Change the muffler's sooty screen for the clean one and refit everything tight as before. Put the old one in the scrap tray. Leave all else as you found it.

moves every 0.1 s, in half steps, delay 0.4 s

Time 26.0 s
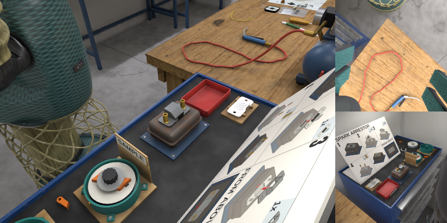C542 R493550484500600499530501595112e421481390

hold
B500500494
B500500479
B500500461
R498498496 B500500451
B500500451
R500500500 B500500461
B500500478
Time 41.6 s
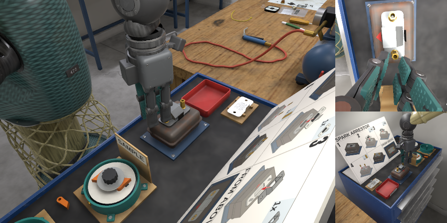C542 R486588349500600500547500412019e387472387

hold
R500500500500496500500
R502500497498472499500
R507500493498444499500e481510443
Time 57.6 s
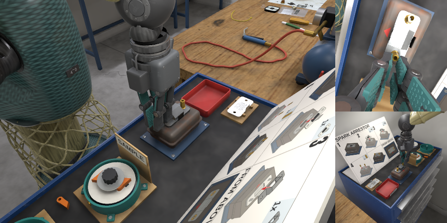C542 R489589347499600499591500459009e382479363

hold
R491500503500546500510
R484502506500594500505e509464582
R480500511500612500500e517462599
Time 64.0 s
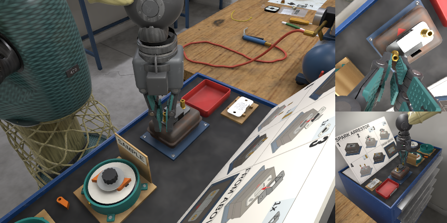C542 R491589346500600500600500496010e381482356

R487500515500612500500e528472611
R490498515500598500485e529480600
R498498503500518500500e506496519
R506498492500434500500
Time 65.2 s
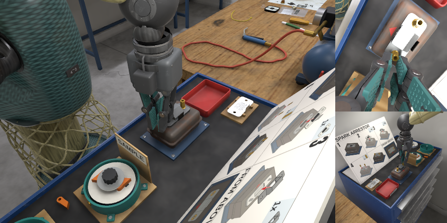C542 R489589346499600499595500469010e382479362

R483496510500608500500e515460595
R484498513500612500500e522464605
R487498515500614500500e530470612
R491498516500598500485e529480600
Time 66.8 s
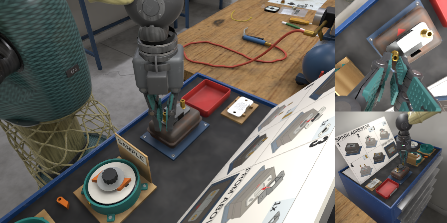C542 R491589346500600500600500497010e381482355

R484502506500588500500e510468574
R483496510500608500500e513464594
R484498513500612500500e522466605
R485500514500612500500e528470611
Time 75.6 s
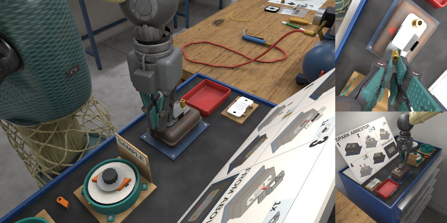C542 R489589346499600499595501469009e381480361

R497500501500508500510
R491500503500546500505
R484500506500588500500e508464573
R483496510500608500500e513460594
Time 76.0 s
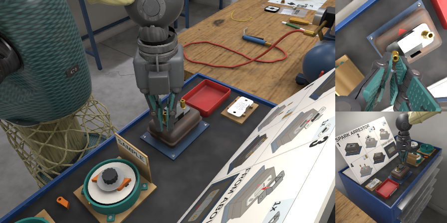C542 R491589346500600500600500498009e380483353

R484498513500612500500e520464606
R487498515500614500500e527468613
R491498516500598500486e527478599
R497498505500518500500
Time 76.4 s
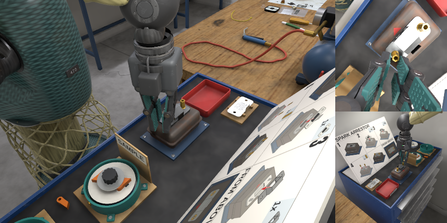C542 R488589347500600500590500455014e382477366

R505500489500432500500
R510500485500392500500e471528390
R513500487500386500500e474536383
R518502491500384500500e479542389
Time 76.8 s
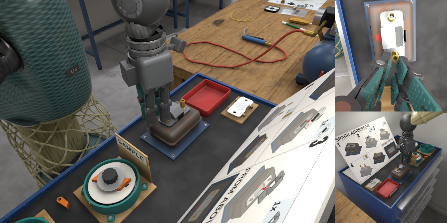C542 R486589349500600500539500408010e386473383

R518502495500392500500e486544401
R511502498501432498500
R503502499501480498510
R492502502501534498505
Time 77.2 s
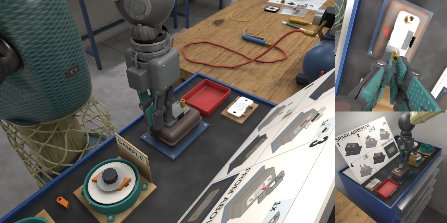C542 R488588347500600500586500449009e382477366

R485500504500574500500e504470561
R485496507500590500500e511464580
R488498511500592500500e515466588
R489498512500594500500e520470591
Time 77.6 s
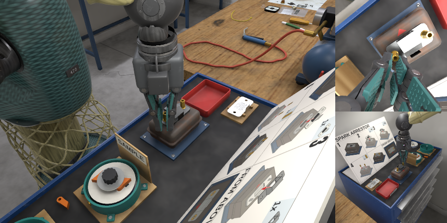C542 R490589346500600500600500496014e380483353

R489498512500588500500e520476587
R494498508500554500500e513486555
R498500503500518500486e506496519
hold
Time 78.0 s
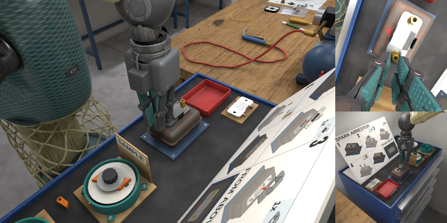C542 R487589347500600500579500439014e382476369

hold
hold
R500500500499494502500
R503500495499460502500
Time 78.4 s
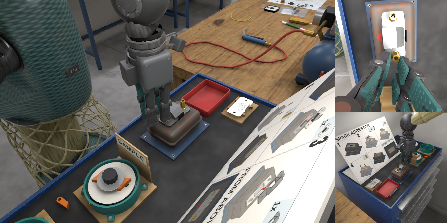C542 R486589349500600500547500412010e385473381

R508500491500424500500e478520422
R511500488500408500500e475530403
R513500492500406500500e478534405
R516500494500406500500e483536411
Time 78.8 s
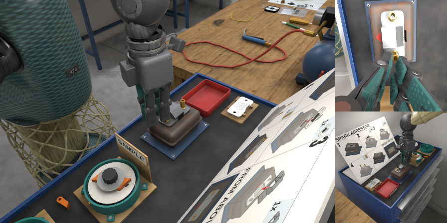C542 R486589349500600500549500413009e385473381

R516500499501410498500e488536422
R510500500501442498500e492524448
hold
R501494503
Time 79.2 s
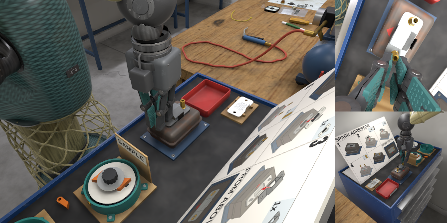C542 R488588347499600499590500457009e381478363

R499490502
hold
hold
R502500501
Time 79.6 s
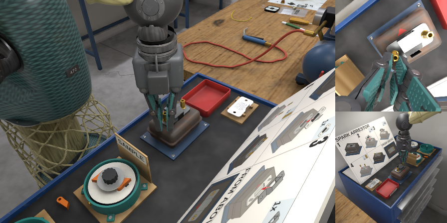C542 R491588346500600500600500498009e380483352

hold
R502496501
R502480497500498500500
R503468488500494500500
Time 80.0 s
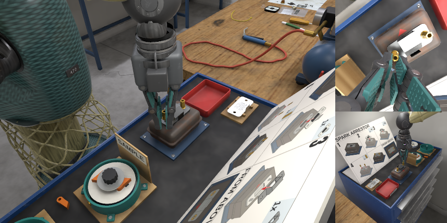C542 R490587346500600500600500498009e379483353

R510474461500484500500
R520494431500476500500
R524530419500472500500e520546439
R523558424500472500500e526550438
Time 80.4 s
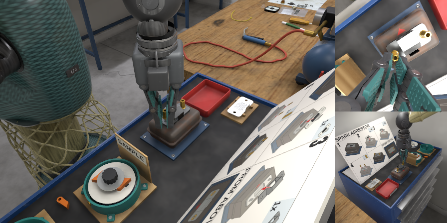C542 R491585345500600500600500500009e378483353

R516568448498480499500e526540455
R510568475498490499500e522528471
R502562494e517520485
R500552500e514512490
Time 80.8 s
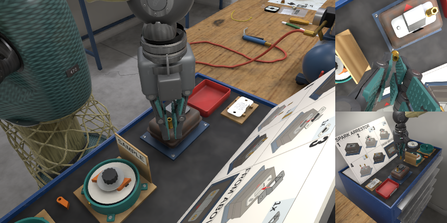C542 R495585333500600500599500515009e381489344

R500536500
R500522500
R499510502
hold
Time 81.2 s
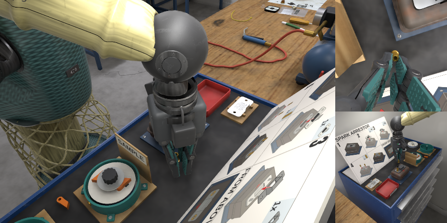C542 R497599326500600500597500524009e386496337

R501504503
hold
R501504503500500500510
R501504503500500500507
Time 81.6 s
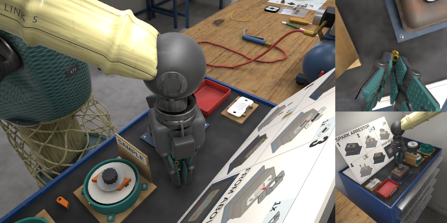C542 R497604326500600500597500524009e387497336

hold
hold
R499494502
R499478502
R501458503500502500503
